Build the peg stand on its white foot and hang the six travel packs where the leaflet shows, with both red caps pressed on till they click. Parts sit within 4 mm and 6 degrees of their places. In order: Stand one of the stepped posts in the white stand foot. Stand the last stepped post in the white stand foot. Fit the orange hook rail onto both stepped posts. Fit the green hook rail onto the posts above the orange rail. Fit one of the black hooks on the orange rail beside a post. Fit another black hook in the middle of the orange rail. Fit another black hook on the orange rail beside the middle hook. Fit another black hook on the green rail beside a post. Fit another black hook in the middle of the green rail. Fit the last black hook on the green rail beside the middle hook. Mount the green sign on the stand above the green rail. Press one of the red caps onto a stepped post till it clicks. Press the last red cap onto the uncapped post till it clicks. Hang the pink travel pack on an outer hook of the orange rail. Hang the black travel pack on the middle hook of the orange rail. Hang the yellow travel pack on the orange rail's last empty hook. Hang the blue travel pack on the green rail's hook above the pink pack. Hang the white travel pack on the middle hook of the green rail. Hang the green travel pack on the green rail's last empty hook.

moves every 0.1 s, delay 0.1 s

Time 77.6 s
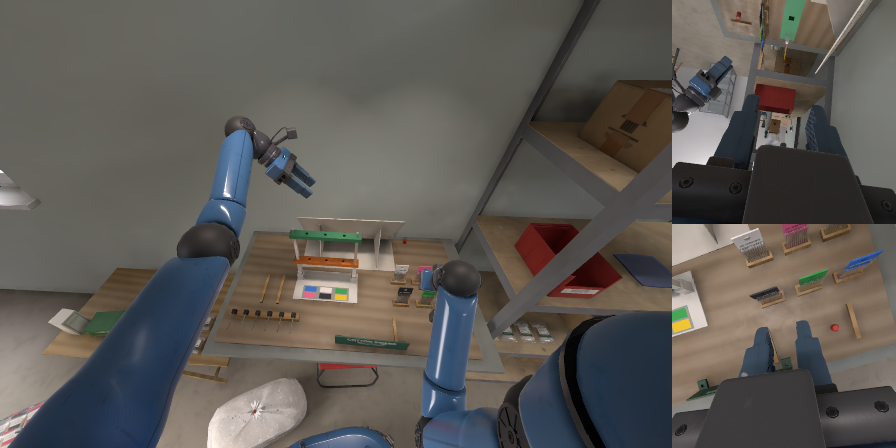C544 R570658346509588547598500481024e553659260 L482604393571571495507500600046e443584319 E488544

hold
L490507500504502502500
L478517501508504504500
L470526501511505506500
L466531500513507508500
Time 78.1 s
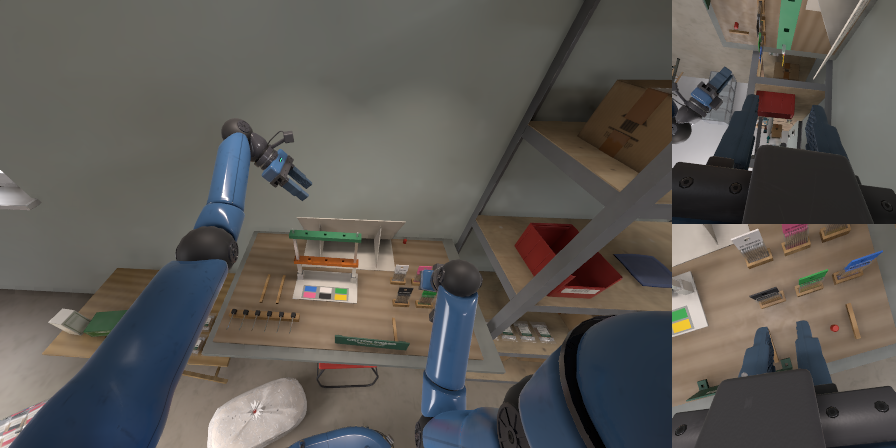C544 R570657346509588547598500481024e553659260 L477607393568573497510494599046e441587319 E488544

L468535497514508508500
L472536493514508508500
L478536488513509509500
L482536484513509509500
L486537480513510508500
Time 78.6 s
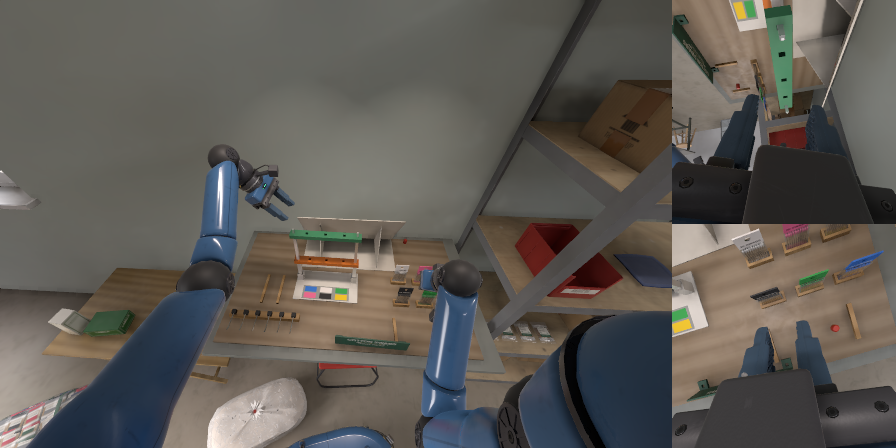C544 R570657346509588547598500481024e553659260 L461626390557582508527472592046e437607311 E488544

L490537478512510508500
L494536478511510509500
L497536480511510510497
L499534484511510510500
L501532488511510510500
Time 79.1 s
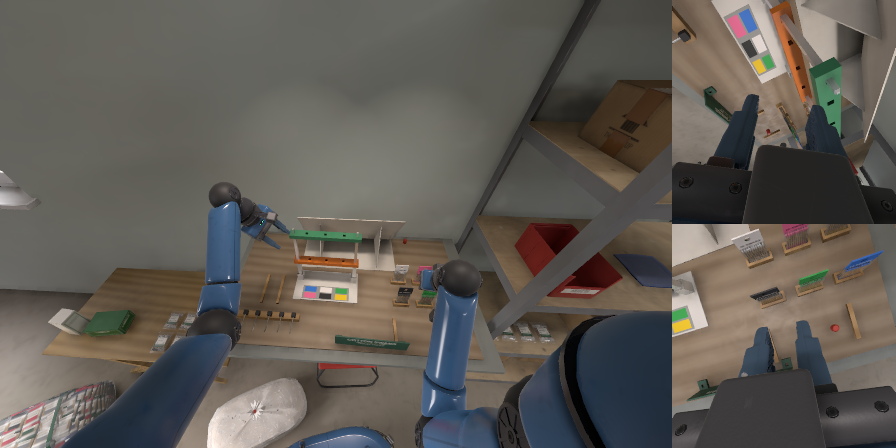C544 R570657346509588547598500481024e553659260 L456647379545588518550459576046e439629297 E488544

L503530492511510510500
L504528496511510511493
L506526500511510511500
L507525501511509511497
L507525499511509511500
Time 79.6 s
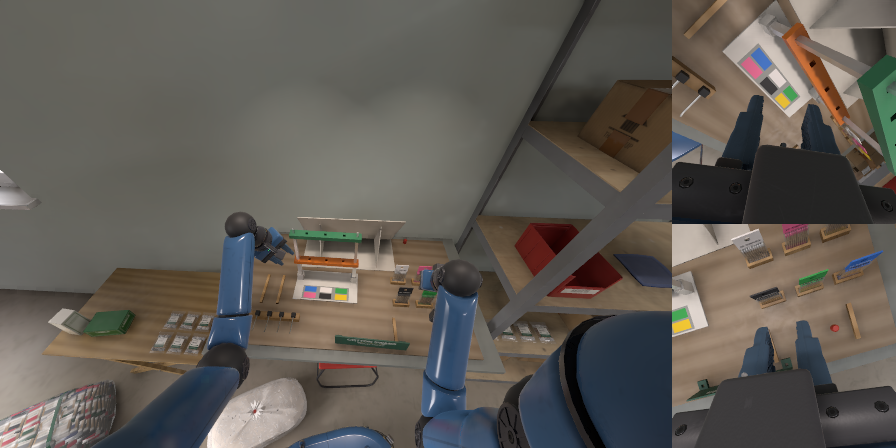C544 R570657346509588547598500481024e553659260 L458663376531590530571457555038e444641285 E488544

L506524496511509511500
L505523492510509511500
L504524487511509512497
L502524481511509512500
L501524476511509511500
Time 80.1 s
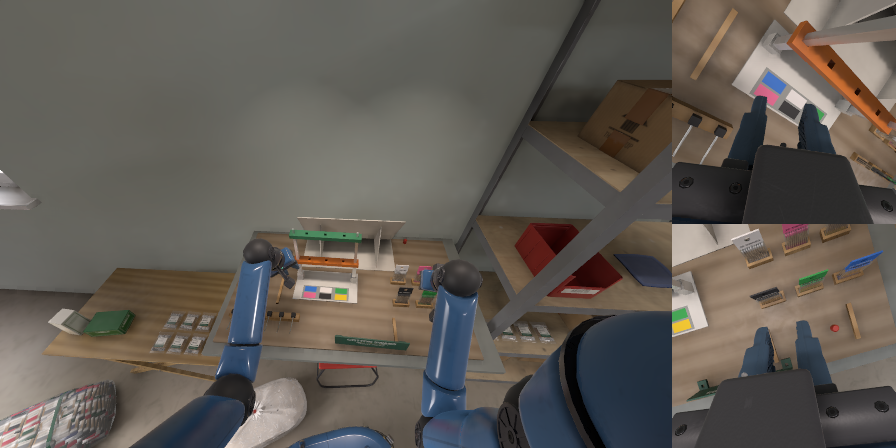C544 R570657346509588547598500481024e553659260 L461677373518588543588466533032e448649271 E488544

L499524472511509511500
L499524468511509511500
L498524465510509511500
L498524464510509512500
L498524464511509511500
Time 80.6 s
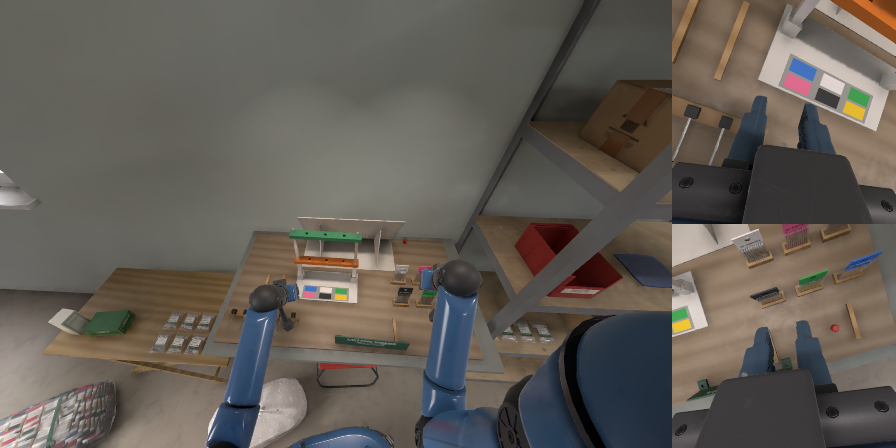C544 R570657346509588547598500481024e553659260 L461690357509581558598481511032e448658244 E488544

L498523465510509510500
L498518471508507509500
L499513479506505507500
L500507489504503503500
hold
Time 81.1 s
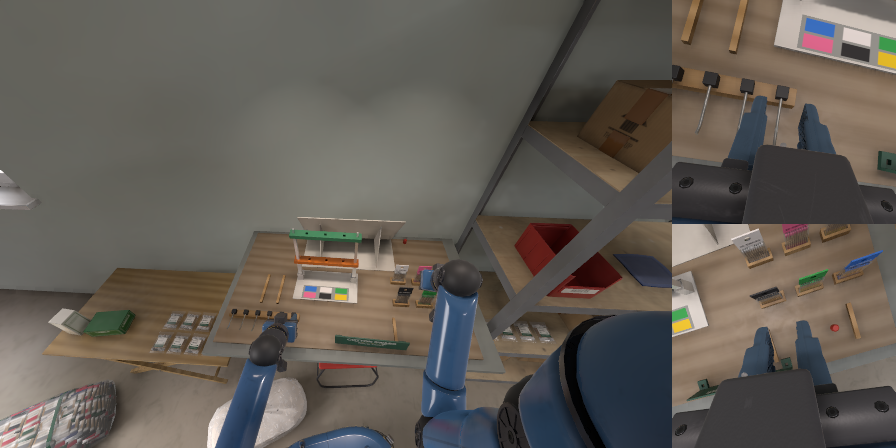C544 R570657347509588547598500481024e553659261 L460701340504571570600499495032e445659220 E488544

hold
hold
L500507507
L501514514
L501518518
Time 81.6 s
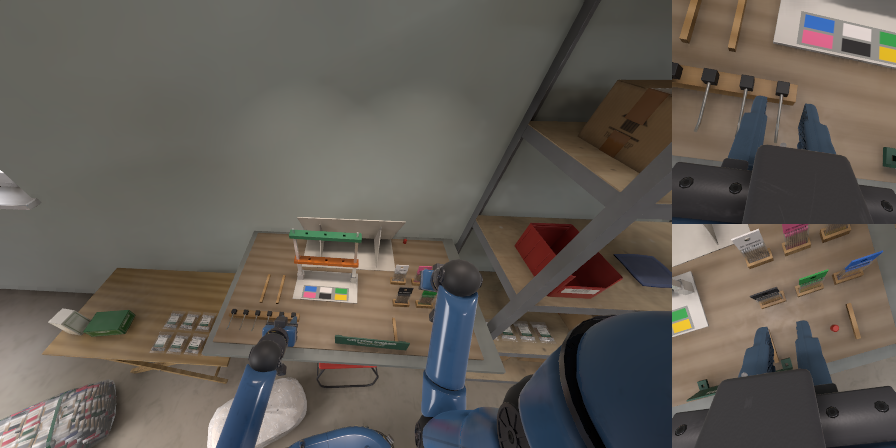C544 R570657346509588547598500481024e553659260 L460703341504570571600500494032e444659220 E488544

L501518519499500501500
L501516517
L501513513500500500500
L501511510
L501508508
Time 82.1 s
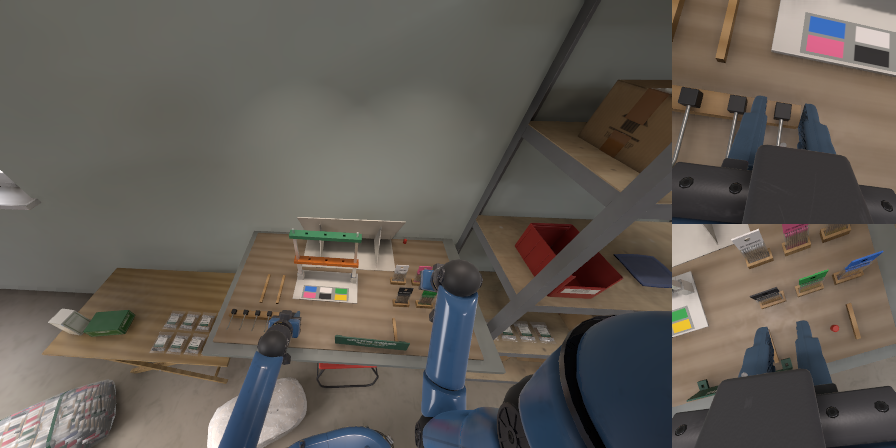C544 R570657346509588547598500481024e553659260 L461712350504571570600500494032e446659230 E488544

L500504504
hold
hold
L500500499500500500468
hold
L500500500
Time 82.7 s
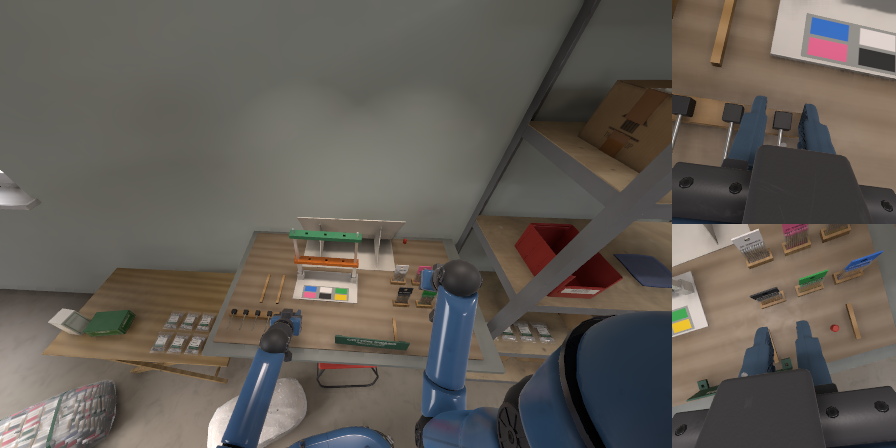C544 R570657346509588547598500481024e553659260 L461714352504571570600500495032e447659232 E488544

hold
hold
hold
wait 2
L500488500
L500476500
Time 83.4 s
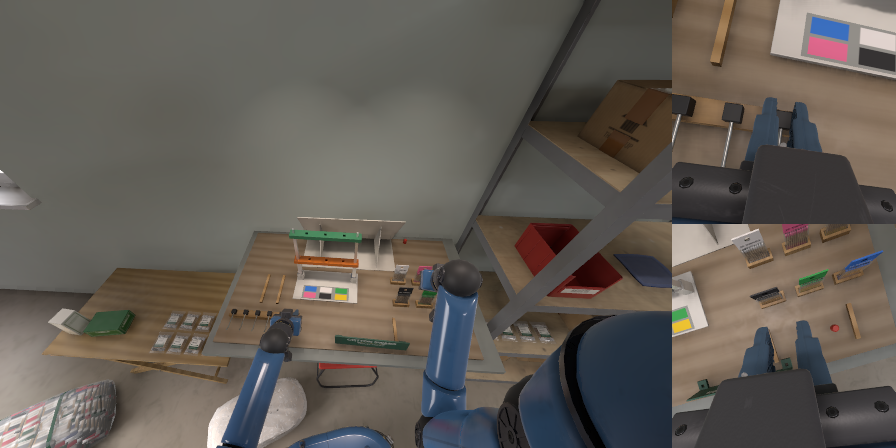C544 R570657346509588547598500481024e553659260 L461714352504571570600500495015e447659233 E488544

L501470502
L502469506500499499500
L506469517502497496500
L510470528503495494500
L512472535502496495500
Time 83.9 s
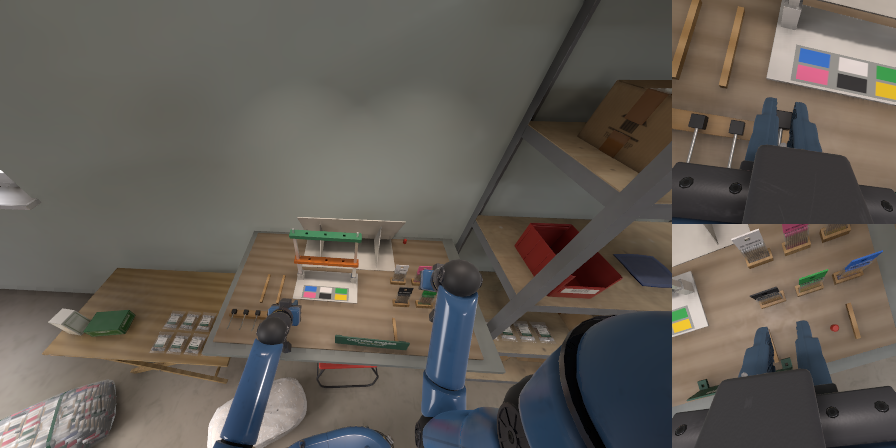C544 R570657347509588547598500481024e553659261 L462699356504570572600498497015e447659235 E488544

L514472538501498497500
L515472538500501500500
L515472537498504504500
L515472538498505505500
L514473538498505504500
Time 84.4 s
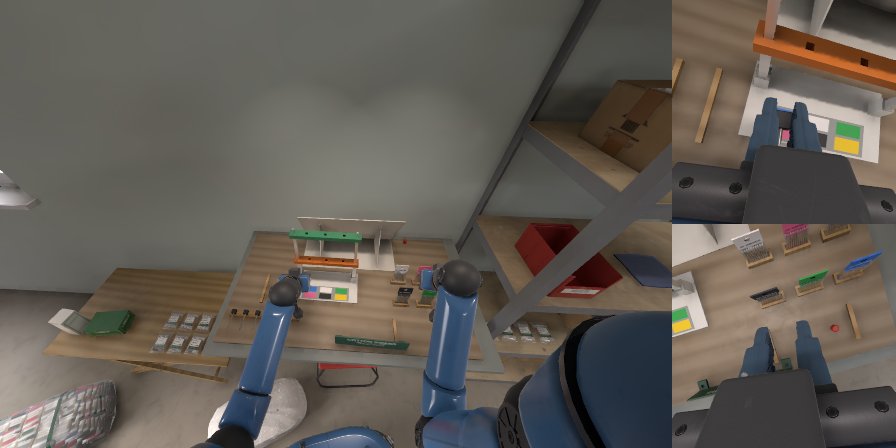C544 R570657346509588547598500481024e553659260 L469684376505569572600495498015e451655256 E488544

L510478538499503503500
L506485535
L503499523
L500511511
L499510503
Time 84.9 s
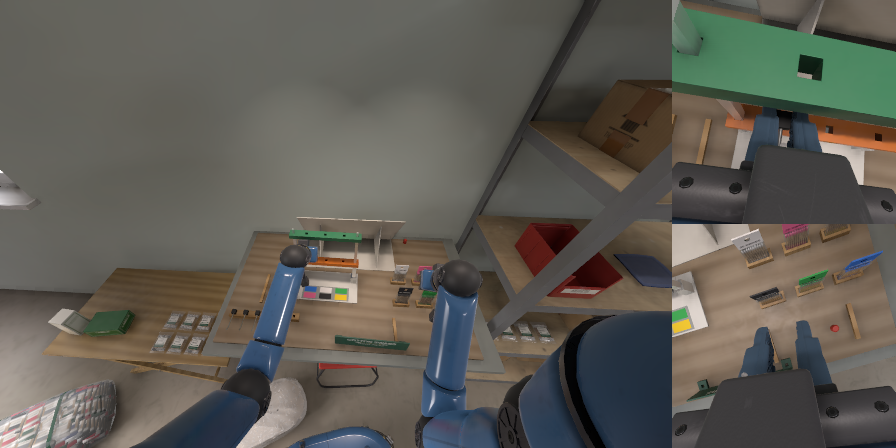C544 R570657346509588547598500481024e553659260 L474675394505571570600500493015e456646275 E488544

L499503500
L500501499500501500500
hold
L500500500
hold
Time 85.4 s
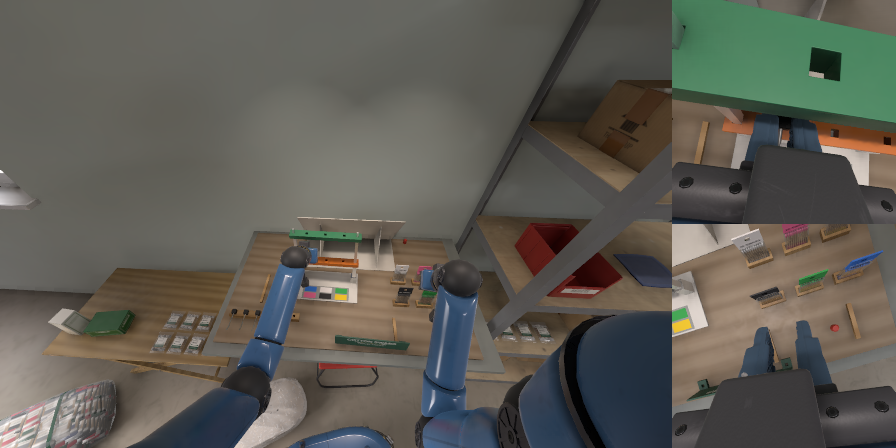C544 R570657346509588547598500481024e553659260 L474678396505571571600500492015e455646276 E488544

L500501500
L500504499
L501505499
L501506499
L500505500
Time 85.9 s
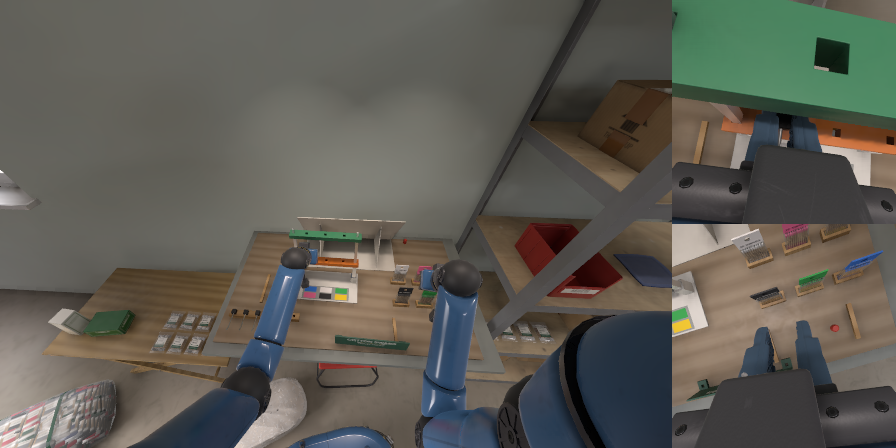C544 R570657346509588547598500481024e553659260 L474679395506571571600500492015e455646276 E488544

L500505500
L500505500
L500505499
L500505499
L500506499
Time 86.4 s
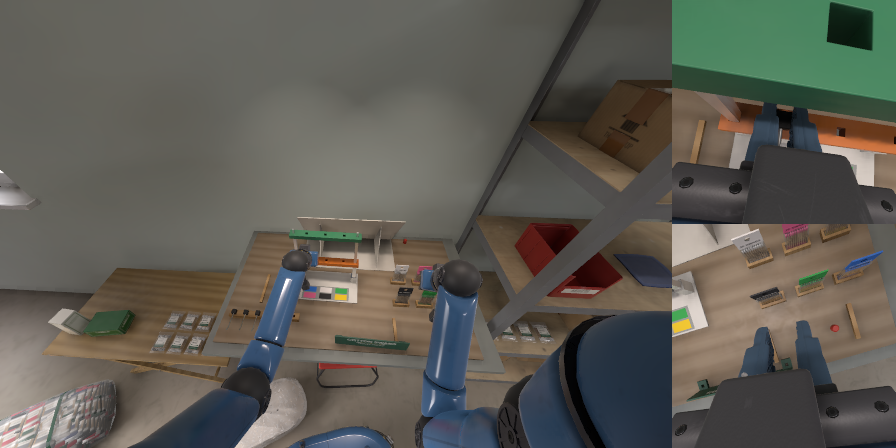C544 R570657346509588547598500481024e553659260 L474682395505571571600500492015e455646275 E488544

L500505500
L500505500
hold
hold
hold
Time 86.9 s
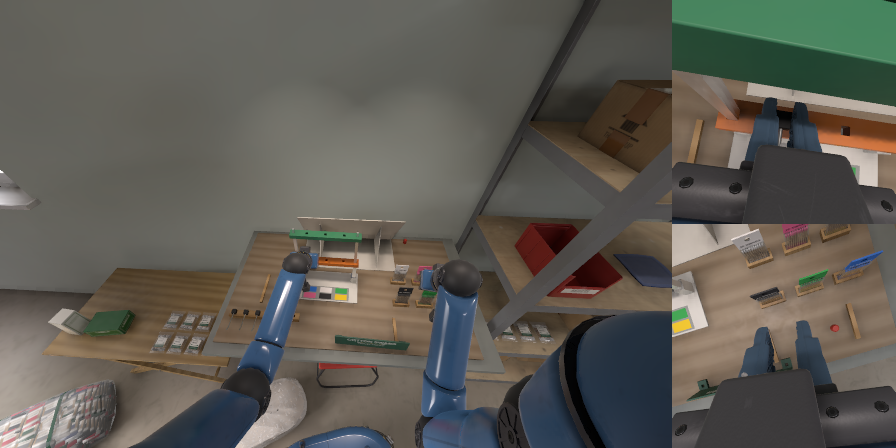C544 R570657346509588547598500481024e553659260 L474685396505570571600500492015e455646275 E488544

hold
L499502500500500500515
hold
L500502499
hold
L500502500499500500500
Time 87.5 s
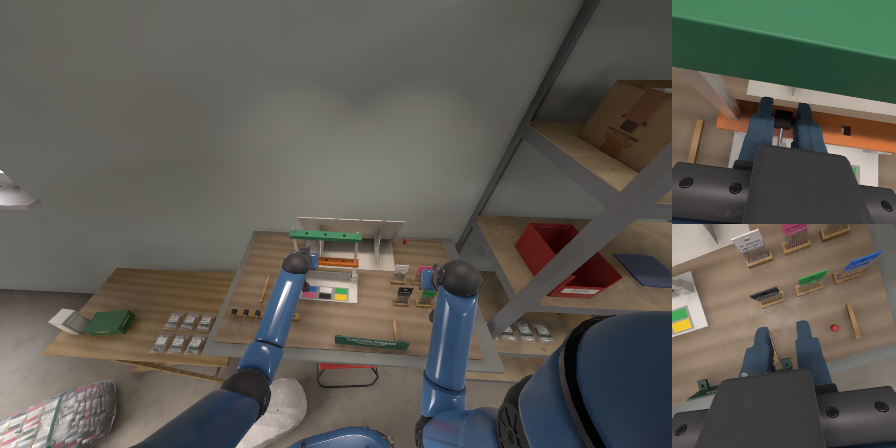C544 R570657346509588547598500481024e553659261 L474685396505570571600500492029e455647275 E488544

hold
hold
hold
L499491489
L498482478
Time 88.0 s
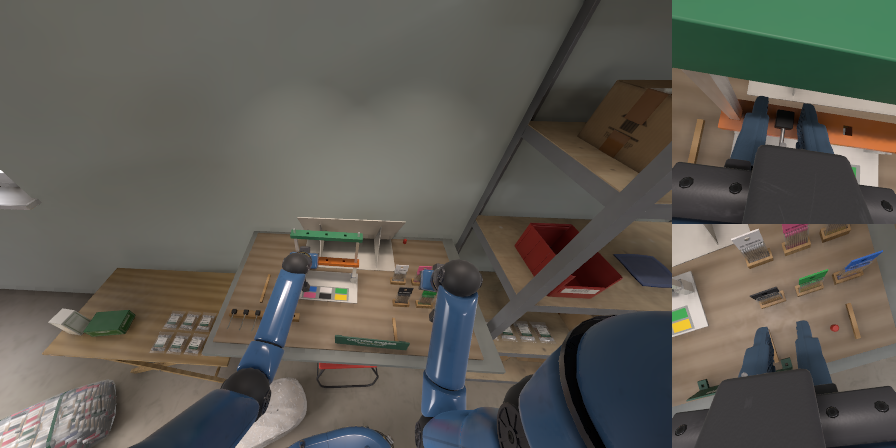C544 R570657346509588547598500481024e553659260 L474684395505571571600500492030e455646275 E488544

L493478469
L487482462
L479492456499500500500
L474502454497500499500
L472514455495501498500
